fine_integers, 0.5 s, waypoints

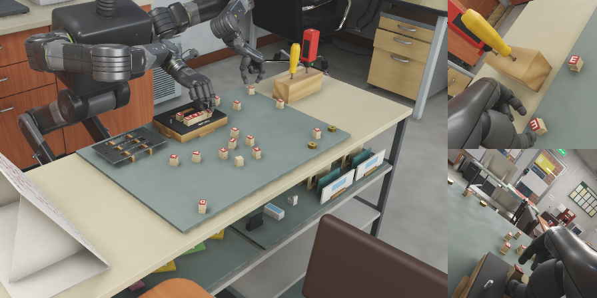R 475 90 72, 47 0 -88, 88 0 47, 15, tips 15 26 124, 15 68 125, 7 44 74, -10 40 66, -22 39 59. L 407 368 63, 0 0 -100, -49 -87 0, 14, tips 15 -26 125, 15 -68 125, 6 -43 74, -10 -40 66, -21 -39 59. Base. Camera 1498 -897 793, -59 62 -52, 70 71 4
47516,8953,7153,19472,19438,4872,1510,1524,2565,12403,1517,6784,12529,654,4366,7409,-977,4023,6580,-2157,3883,5944,40669,36756,6321,-30363,7905,-30,1438,1534,-2614,12474,1548,-6762,12548,636,-4342,7445,-1011,-4030,6603,-2143,-3917,5937,0,0,0

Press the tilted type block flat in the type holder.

47994,8933,6817,19473,19437,4864,1461,1571,2518,12414,1503,6764,12524,662,4452,7264,-978,4026,6593,-2095,3960,5861,40670,36713,6336,-30363,7995,35,1362,1549,-2621,12475,1538,-6682,12542,632,-4352,7465,-1042,-4036,6554,-2150,-3931,5879,-28,8,0
